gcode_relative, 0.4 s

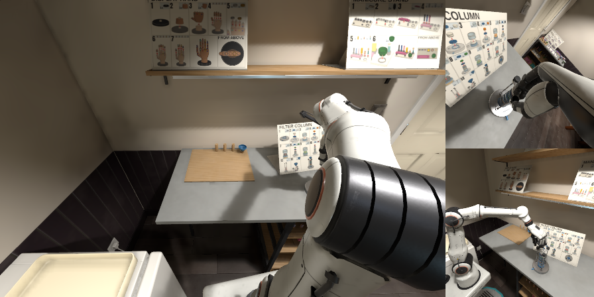R 458 -405 1124, -2 -1 -100, 17 -99 0, 16, tips 21 48 176, 33 85 178, 9 85 178, -14 57 94, -30 55 85. Base. Camera 27 141 1553, 81 -14 -57, -17 -99 0

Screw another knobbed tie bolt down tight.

G91 G1 X-1.7 Y-0.9 Z-0.4 A0.2 B0.0 C26.0 S15.4
